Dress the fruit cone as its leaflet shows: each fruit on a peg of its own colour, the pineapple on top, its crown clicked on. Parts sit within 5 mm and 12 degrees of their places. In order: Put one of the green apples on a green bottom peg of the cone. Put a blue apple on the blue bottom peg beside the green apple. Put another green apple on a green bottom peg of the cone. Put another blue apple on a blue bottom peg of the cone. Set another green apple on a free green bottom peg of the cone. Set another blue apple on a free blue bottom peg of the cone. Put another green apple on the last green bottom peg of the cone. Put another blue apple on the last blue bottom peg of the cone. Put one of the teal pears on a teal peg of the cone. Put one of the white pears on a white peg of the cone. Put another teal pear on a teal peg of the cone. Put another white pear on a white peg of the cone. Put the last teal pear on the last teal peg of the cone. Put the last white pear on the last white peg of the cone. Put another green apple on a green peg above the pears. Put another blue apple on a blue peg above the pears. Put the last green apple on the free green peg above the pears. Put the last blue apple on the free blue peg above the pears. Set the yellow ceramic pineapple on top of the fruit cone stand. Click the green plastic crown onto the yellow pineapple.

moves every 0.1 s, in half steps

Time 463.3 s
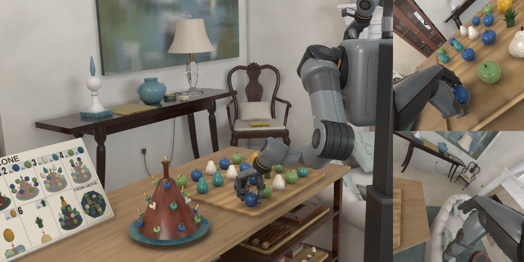C513 R655533725501600500496500600096t517487622i529606623m506607625r482607621e735520675 L543651637500600499573500432046t517487624i526424625m506424625r487460566e585576540

Lt501487498i500505499m500505498r500500497
Lt501483498i499507499m500507498
Lt501485498m500508498r500500497
L499498498t501484498i499509499m500509498r500500497
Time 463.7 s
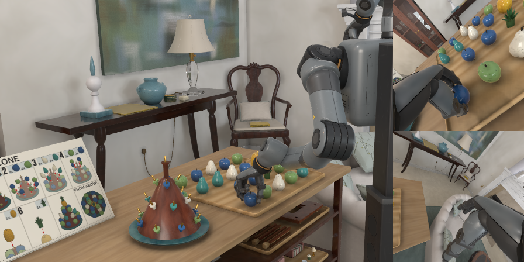C513 R655533725501600500496500600096t517487622i529606623m506607625r482607621e735520675 L543651637500600499573500432043t517484624i526424625m506424624r487460563e585576540

L492478494499498502500r500500497
L482458486497496505500r500500497
L460456467495494512500
L438460452491492521500r500499497
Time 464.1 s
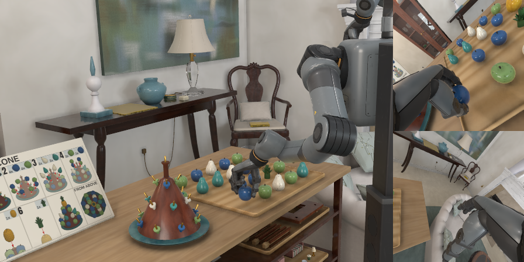C513 R655533725501600500495500600096t517487622i529606623m506607625r482607621e735520675 L538643634495600497575502434043t517485624i526425625m506425624r487460560e585572537

L428464444490490525500
L425466443490490525500e538492496
L425468443488490526500r500499499e549508506
L425468443488490526500e539508506
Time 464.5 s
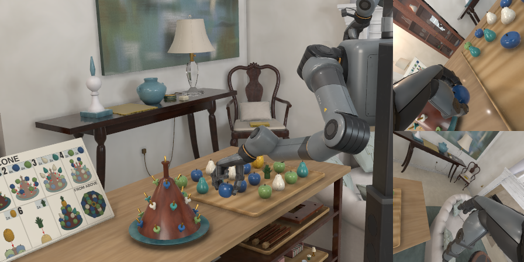C513 R655533724501600500496500600096t517487622i529606623m506607625r482607621e735520675 L518634620475596487578513439043t517485624i526425625m506425624r487458557e592571536

L426468445490490525500e522502505
L429472448490490523500
L446494460490492519500
L465512476494494516500
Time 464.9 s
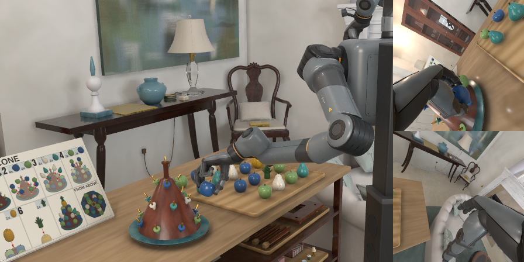C513 R655533724501600500495500600096t517487622i529606623m506607625r482607621e735520675 L504630610461590479580521443043t517485624i526425625m506425624r487458557e595572537

L482514488
L495510495499498504500
L500504500499500502500
L500502500
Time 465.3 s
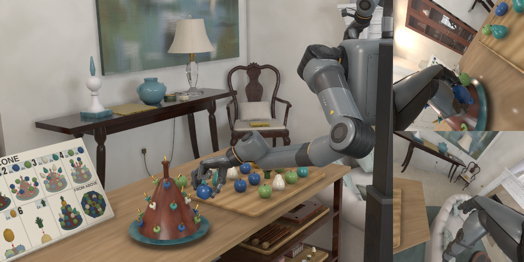C513 R655533725501600500496500600096t517487622i529606623m506607625r482607621e735520675 L503631609458588477579523444043t517485624i526425625m506425624r487458557e597574539

hold
hold
L492516500
L485528500
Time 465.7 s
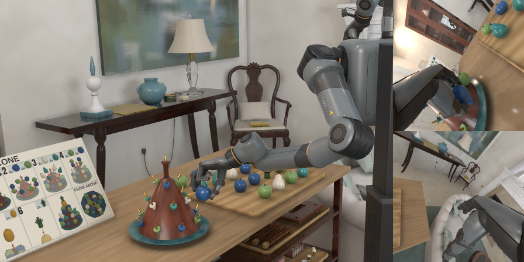C513 R655533724501600500495500600096t517487622i529606623m506607625r482607621e735520675 L502633609459588478579523444043t517485624i526425625m506425624r487458557e596575539

L484532496
L486530493
L488526495501500502500
L490522494
